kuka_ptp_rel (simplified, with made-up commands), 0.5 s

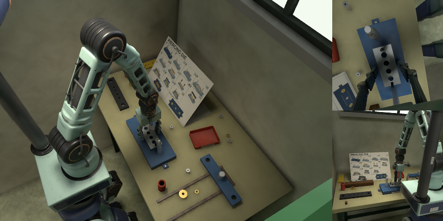R joints -13 27 1 137 -1 16 -74, 344 80 70, 0 0 -100, -100 1 0, 70. Torso joints 414. Base. Camera 91 -506 1099, 30 52 -80, 88 -48 2

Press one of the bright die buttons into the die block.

PTP_REL {A1 0.52, A2 -1.18, A3 -1.73, A4 -11.58, A5 2.07, A6 12.97, A7 -4.18}
GRIP(30.3)
